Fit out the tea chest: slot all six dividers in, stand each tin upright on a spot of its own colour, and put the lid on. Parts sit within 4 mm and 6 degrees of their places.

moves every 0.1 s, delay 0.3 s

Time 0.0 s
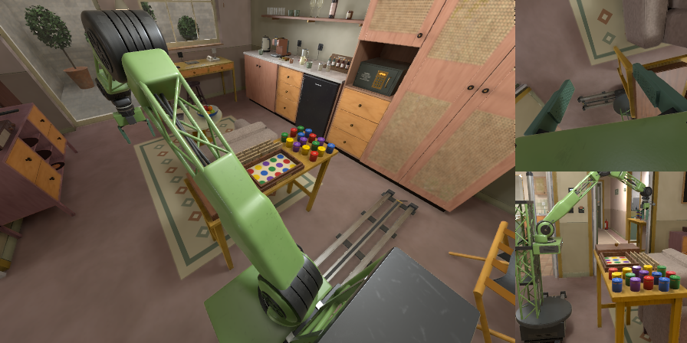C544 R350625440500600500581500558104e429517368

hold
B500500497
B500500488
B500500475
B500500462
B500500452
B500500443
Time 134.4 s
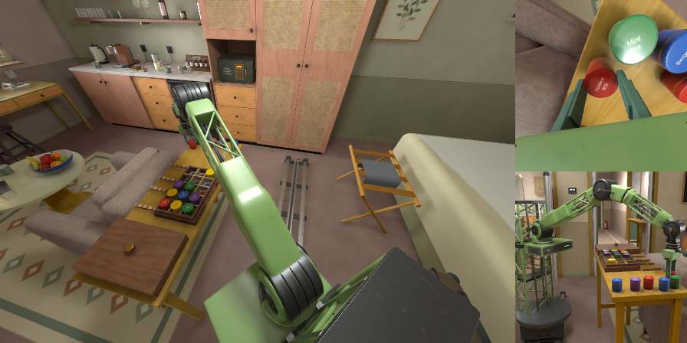C544 R382680507500600500588500547049e437567418

hold
R500490500
R501480496
R508478481
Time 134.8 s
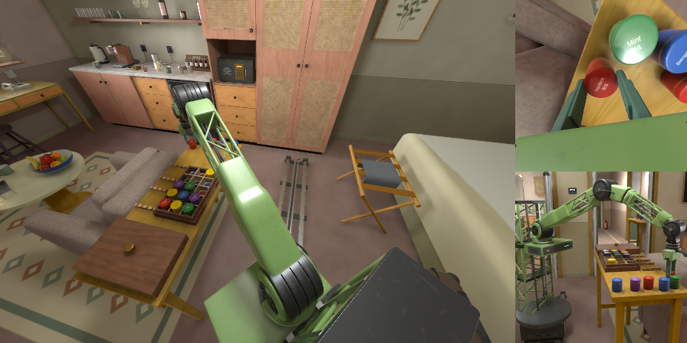C544 R382679507500600500588500547049e437567418

R514484464
R518486454500499500500
R518488452
R519491452
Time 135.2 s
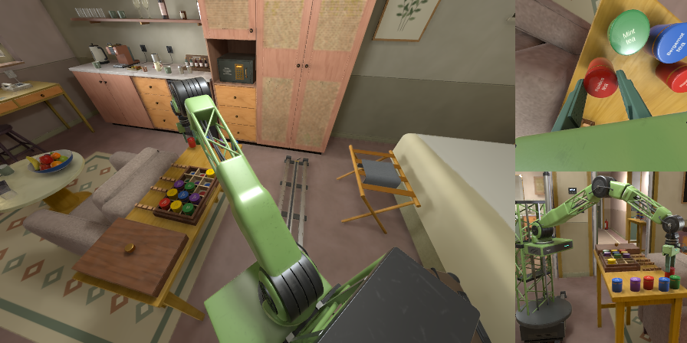C544 R383674505500600500588500547049e439560415

R519491451
R519491451499499500500
R519492451
R519493451
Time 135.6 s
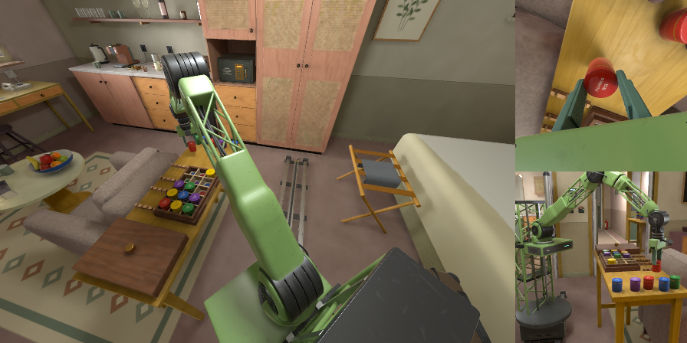C544 R391668483500600501588500548049e443539403

R519492451
R519492451499499500500
R519493451
R519494451500499499500
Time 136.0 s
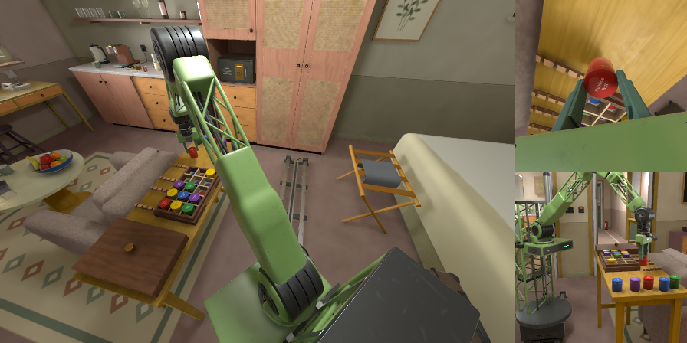C544 R399665462499600501587500549049e447523391

R519494451
R519495451
R519495451499499500500
R519495451
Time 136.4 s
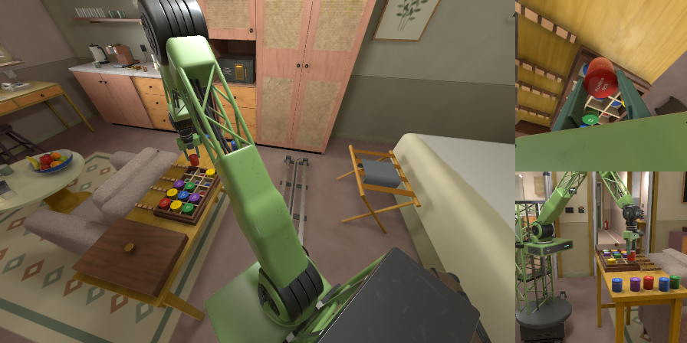C544 R408662441500600501587500550049e452510380

R519495451
R518497451
R517499453
R514503463499499500500
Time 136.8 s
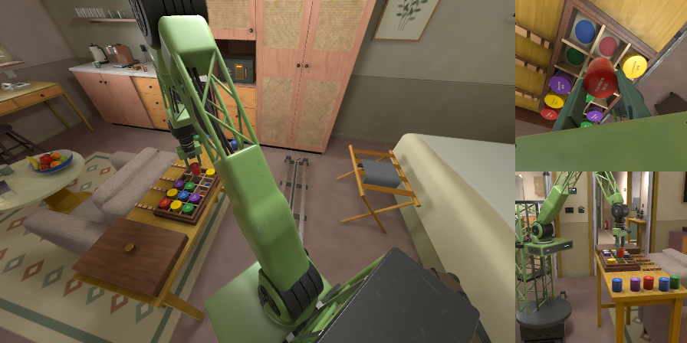C544 R416660419500600501586500551049e455500368

R510507476
R505508489
hold
R500501500
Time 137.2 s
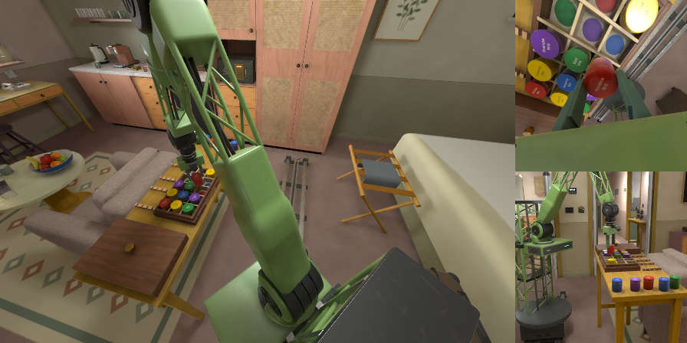C544 R423659401500600501586500551049e458494359

hold
hold
hold
R500513500
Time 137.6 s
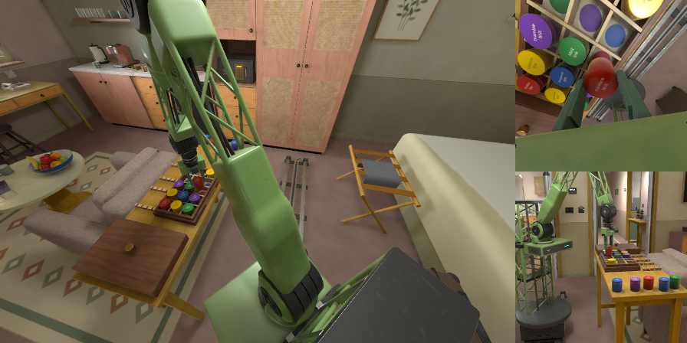C544 R425662397500600500586500552049e457494359

R500527500
R500532500
R501527499
R500520500
R500513501
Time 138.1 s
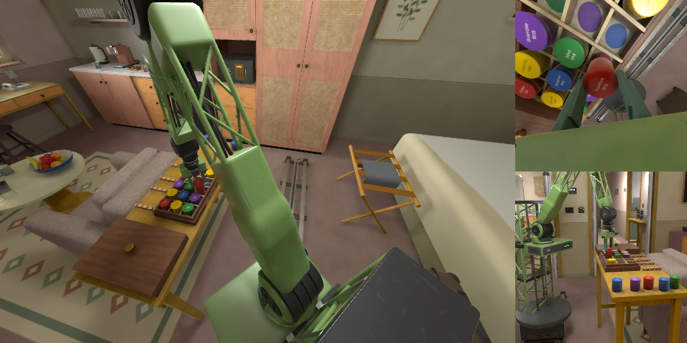C544 R424666397500600500586500552049e454498363

R500505500
R500502500501500500515
hold
hold
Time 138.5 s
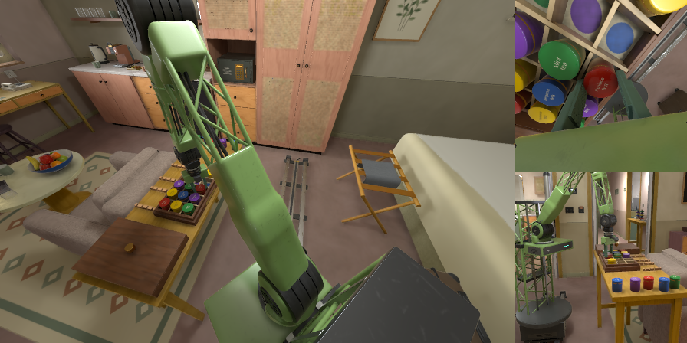C544 R425677397500600500586500552049e449504368

hold
hold
hold
R500488500
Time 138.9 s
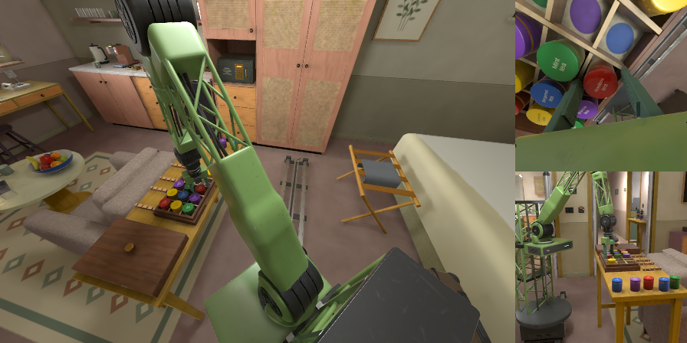C544 R425677397500600501586500552064e448504369

R500478503
R503477520
R505485540
R506490552
R506493555
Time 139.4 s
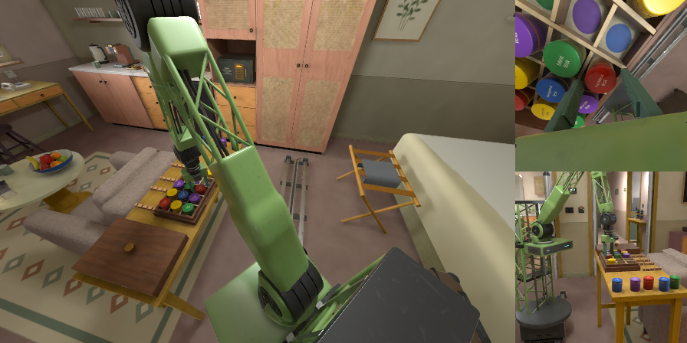C544 R424673397500600501586500552064e451501366

R506496556
R507497557
R506497557
R506499557
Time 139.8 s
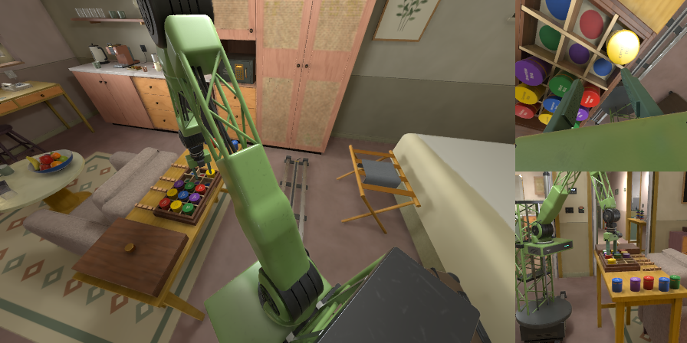C544 R427667417500600500586500552064e458502373

R506499556
R507499556
R507500557
R506501557
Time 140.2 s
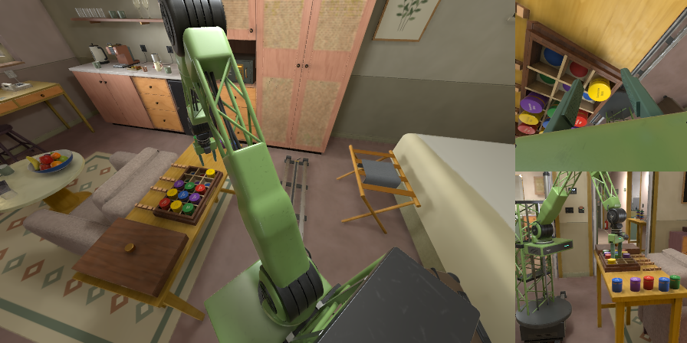C544 R430666442500600500586500552064e463508384

R506501557
R506502556
R506503557
R506503557
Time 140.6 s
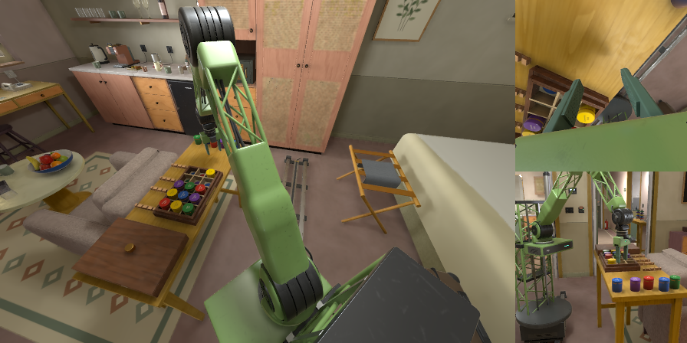C544 R433666467500600500586500552064e467517396

R507504556
R506505553
R504509541
R502512526
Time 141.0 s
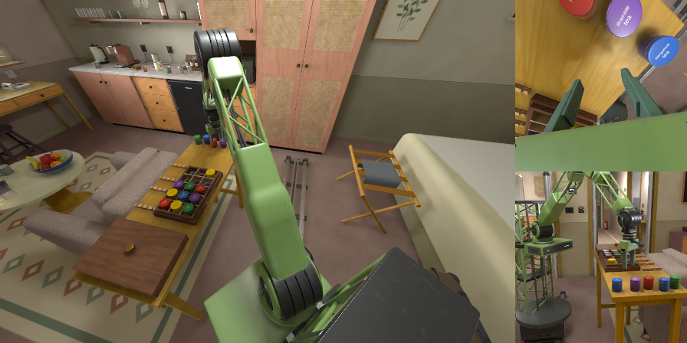C544 R435667488500600500586500552064e469529409

R501508512
R501504504
R500501500
R500501499
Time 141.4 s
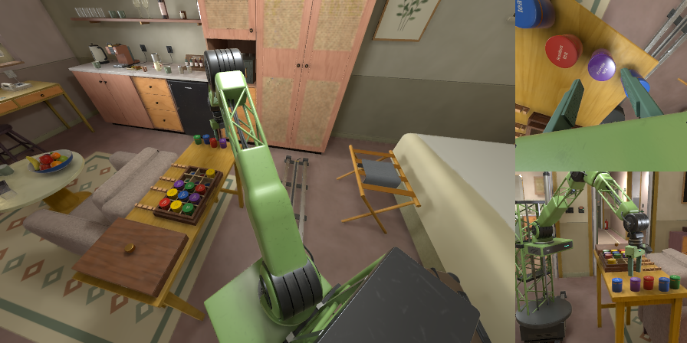C544 R437670509500600500586500552064e471542419

hold
hold
R499513500
R499524500
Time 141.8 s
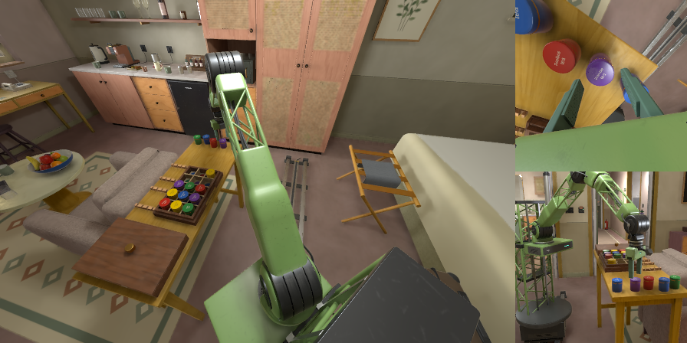C544 R438672510500600500586500552064e471543420

R499523501
R500510500500500500460
R500503500500500500460
R500500500500500500460
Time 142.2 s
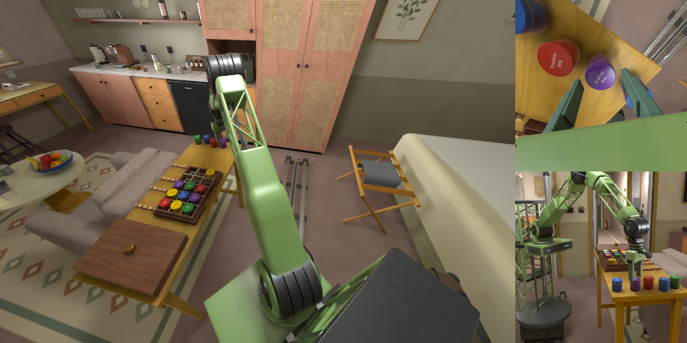C544 R437677510500600500586500552064e470546421

R500499500500500500460
R500499500500500500490
R500500500500500500490
R500500500500500500490
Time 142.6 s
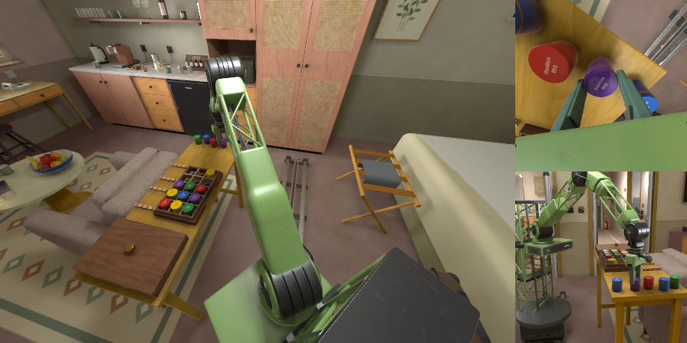C544 R437679510500600500586500552050e470547422

hold
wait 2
R500489500
R499479496
R495477479
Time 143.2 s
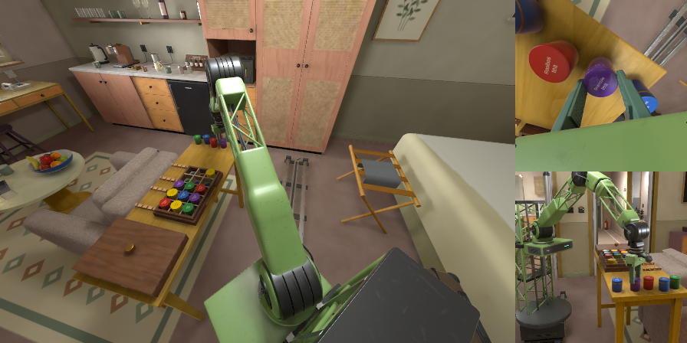C544 R437679510500600500586500552049e470547423

R490483461
R487485451
R487487449
R487489448
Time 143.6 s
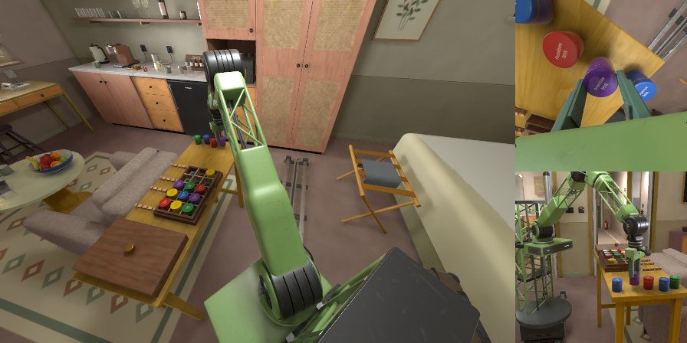C544 R436672504500600501586500552049e470542418

R487489447
R487490448
R487491448
R487491448
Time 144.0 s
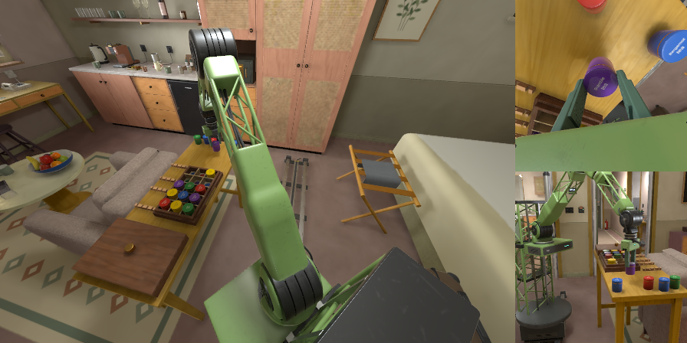C544 R430667482500600501586500552049e466527406

R486491448
R486492448
R487492448
R487492448
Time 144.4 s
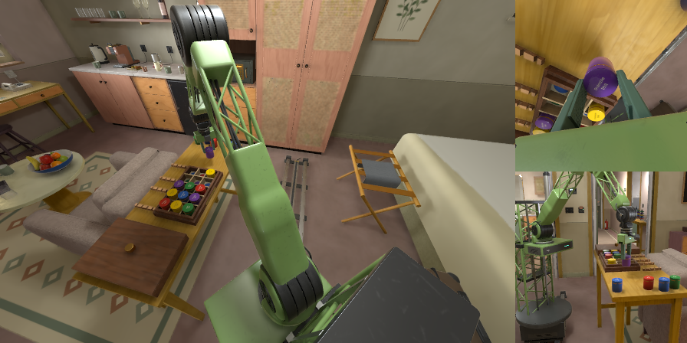C544 R424663459500600501586500552049e463515392

R487494448
R487496448
R487499450
R490504460
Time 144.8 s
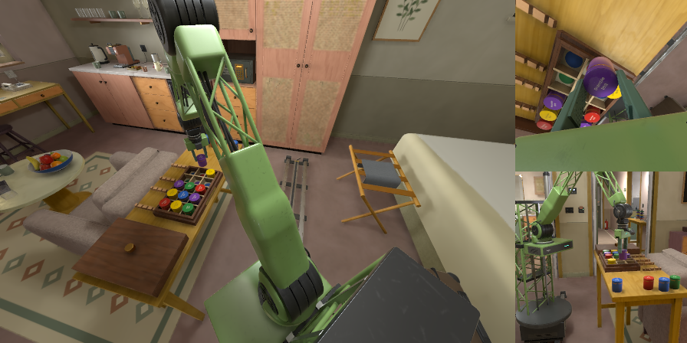C544 R419660437500600501586500552049e459506379

R493508473
R497507488
R499503496
R500501500
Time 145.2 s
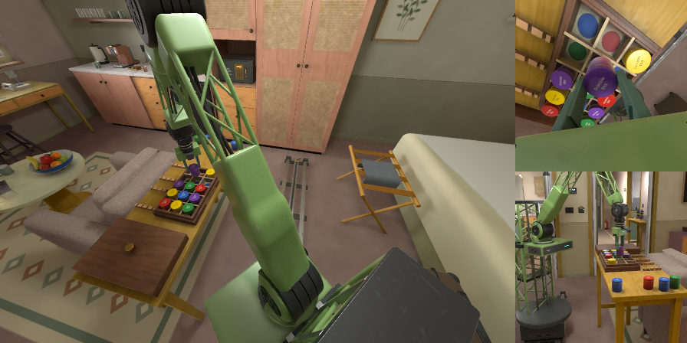C544 R414660418500600501586500552049e454501368

hold
hold
hold
R500513499
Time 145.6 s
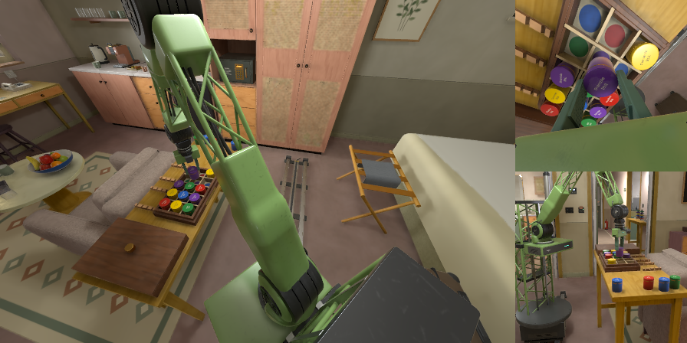C544 R413662416500600500586500552049e453501367

R500527499
R500532500
R501527499
R501520499
R499513500
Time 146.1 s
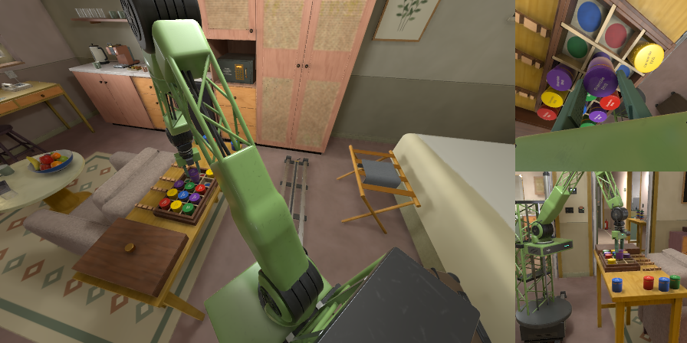C544 R413668415500600500586500552049e450504370

R500505500
R500502501500500500514
hold
hold
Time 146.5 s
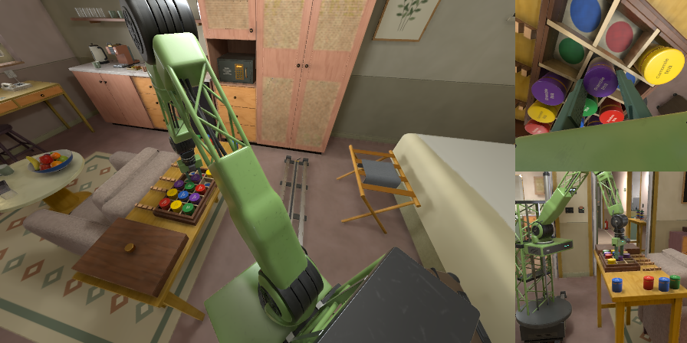C544 R413677415500600500586500552049e446510375

hold
hold
hold
R500489500
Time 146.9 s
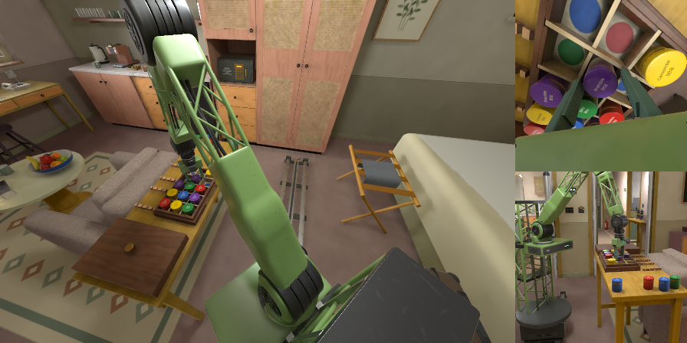C544 R413677415500600500586500552064e446510375

R501478503
R509477517
R518484534
R524490545
R525493548
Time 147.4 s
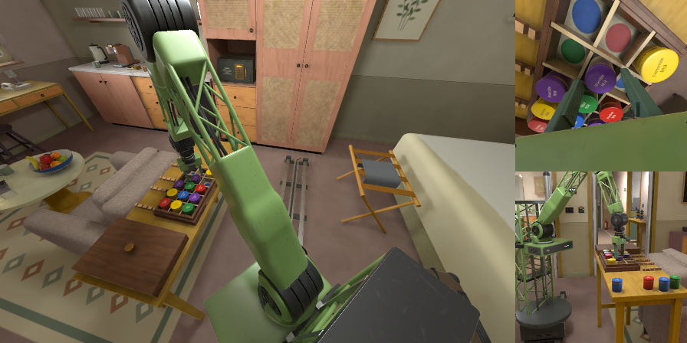C544 R413674415500600500586500552064e448507373

R525496550
R525497550
R526497550
R525499550
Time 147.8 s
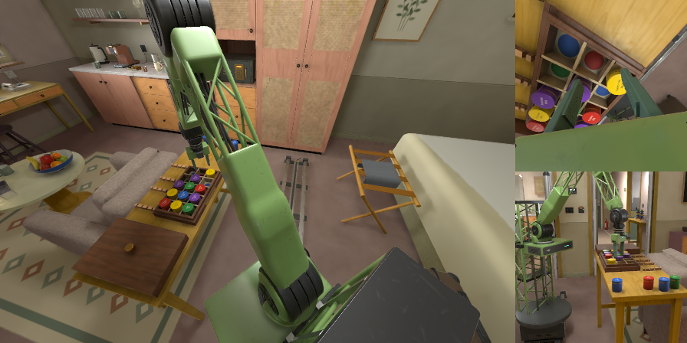C544 R423667433500600500586500552064e458507380

R526499550
R526500550
R526501550
R525501549
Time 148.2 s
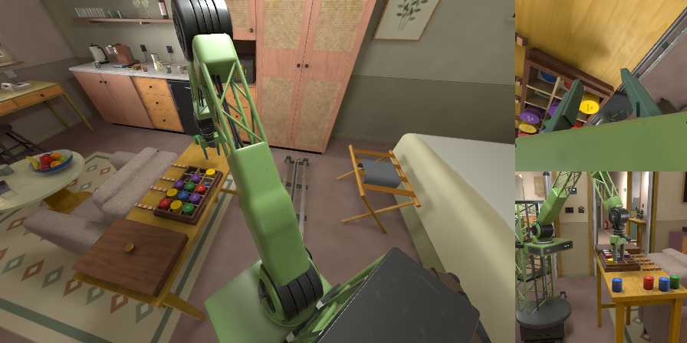C544 R432666452500600500586500552064e466512391

R525503550
R525503550
R525505549
R524505546
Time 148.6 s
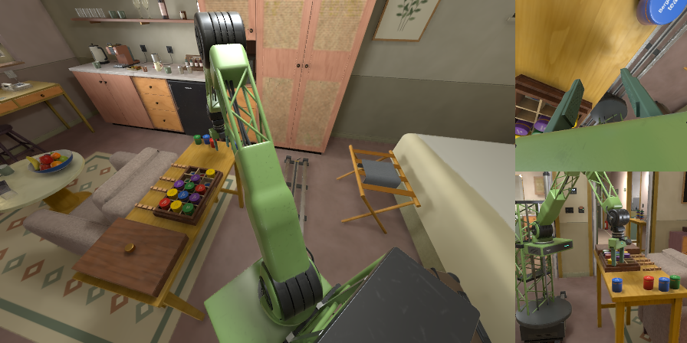C544 R445666476500600500586500552064e474519402

R519509536
R512511523
R505509510
R501505503
